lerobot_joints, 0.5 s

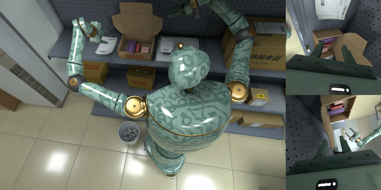R joints 114 32 -79 74 -75 72 -47, 571 -48 1374, 27 81 -53, -95 31 0, 40. L joints 110 63 -79 81 -100 95 60, 562 361 1283, 47 -43 -77, 76 -24 60, 57. Torso joints 386. Base. Camera -256 217 1932, 49 -3 -87, -15 -99 -5
{"right_j1.pos": 113.6, "right_j2.pos": 32.0, "right_j3.pos": -78.8, "right_j4.pos": 74.1, "right_j5.pos": -74.8, "right_j6.pos": 72.2, "right_j7.pos": -46.9, "right_grip.pos": 36, "left_j1.pos": 110.3, "left_j2.pos": 63.0, "left_j3.pos": -78.6, "left_j4.pos": 80.5, "left_j5.pos": -100.4, "left_j6.pos": 94.7, "left_j7.pos": 59.9, "left_grip.pos": 52, "t1.pos": 385.6, "forward.pos": 0.0, "left.pos": 0.0, "turn_left.pos": 0.0}

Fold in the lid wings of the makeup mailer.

{"right_j1.pos": 113.6, "right_j2.pos": 32.0, "right_j3.pos": -78.8, "right_j4.pos": 74.3, "right_j5.pos": -74.8, "right_j6.pos": 72.1, "right_j7.pos": -46.8, "right_grip.pos": 36, "left_j1.pos": 112.9, "left_j2.pos": 47.6, "left_j3.pos": -80.5, "left_j4.pos": 54.2, "left_j5.pos": -101.8, "left_j6.pos": 98.3, "left_j7.pos": 47.8, "left_grip.pos": 52, "t1.pos": 385.6, "forward.pos": 0.0, "left.pos": 0.0, "turn_left.pos": 0.0}
